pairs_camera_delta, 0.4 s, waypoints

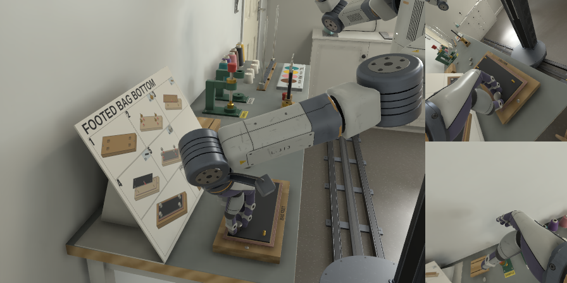R 118 -548 1281, -54 78 -32, -71 -22 67, 96, tips 15 -12 123, 21 106 124, 4 106 125, -13 107 122, -28 104 102. L 49 164 755, -2 89 45, -52 37 -77, 15, tips 15 -32 124, 24 -61 125, 7 -62 125, -10 -43 56, -22 -42 51. Base. Camera 515, 2 -90 -43

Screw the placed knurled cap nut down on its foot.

R: position x=+0 y=+0 z=+0 rotation rx=-0.1 ry=-0.1 rz=-0.1 | L: position x=+0 y=-1 z=-1 rotation rx=-1.0 ry=+11.8 rz=+5.2 grip=-14 thumb thumb_x=+0 thumb_y=-7 thumb_z=-2 index index_x=-1 index_y=+4 index_z=-1 middle middle_x=+0 middle_y=+4 middle_z=-1 ring ring_x=+0 ring_y=+0 ring_z=+0 little little_x=+1 little_y=+1 little_z=+0 | base forward=+0 left=+0 turn_left=+0.0
